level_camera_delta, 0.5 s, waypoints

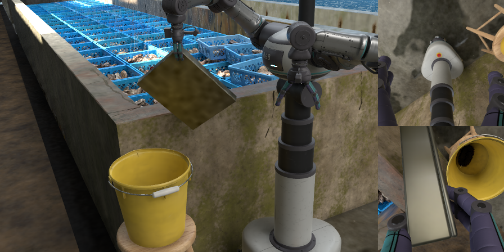R -47 300 1336, 2 99 14, -17 14 -97, 0, tips 0 -3 94, 8 5 97, -8 5 97. L 255 359 987, 0 100 0, -94 0 35, 83, tips 0 50 96, 8 -49 97, -8 -49 97. Camera 1363, -2 38 93, 100 6 0

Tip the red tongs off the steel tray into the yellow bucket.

R472514444470494505500t500522485i500471477m500473478 L500500500
